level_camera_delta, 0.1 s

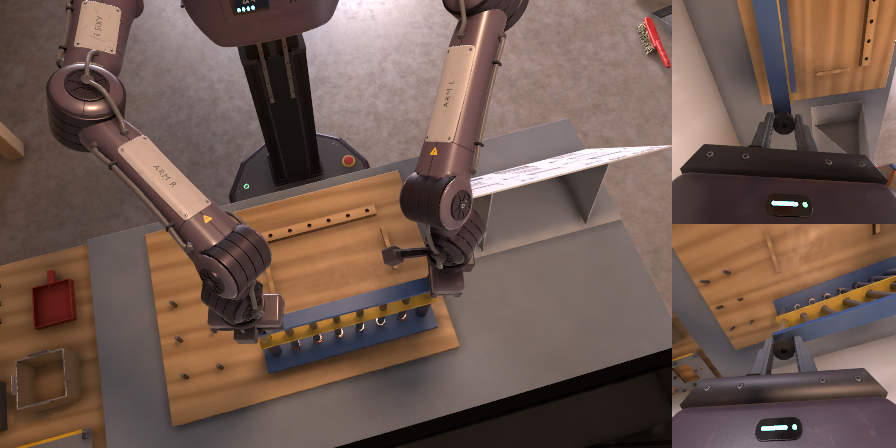R -167 946 210, 0 100 0, 100 0 1, 29. L 143 944 292, 0 100 0, -2 0 100, 29. Base. Camera 1216, -3 92 39, 100 3 0

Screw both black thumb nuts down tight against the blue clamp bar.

R500500500500515500515 L500500500500517500515 B500500500
